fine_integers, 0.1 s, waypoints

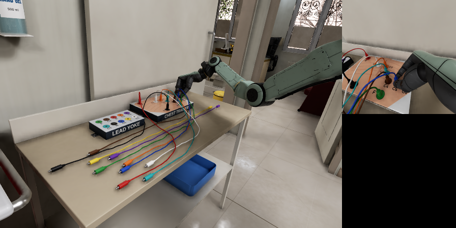R 781 101 70, -20 54 -82, 95 31 -2, 0, tips 17 41 149, 22 67 151, 8 54 76, -13 52 68. Base. Camera -114 749 424, 76 -52 -40, -53 -85 9
78055,10055,6987,-15248,-20980,-4612,37,1736,4085,14882,2169,6662,15108,826,5402,7569,-1348,5183,6775,0,0,0

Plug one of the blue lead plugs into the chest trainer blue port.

78021,10063,6554,-15282,-21047,-4635,0,1929,5028,14637,2294,5791,14845,824,5405,7562,-1346,5180,6784,-2,0,1
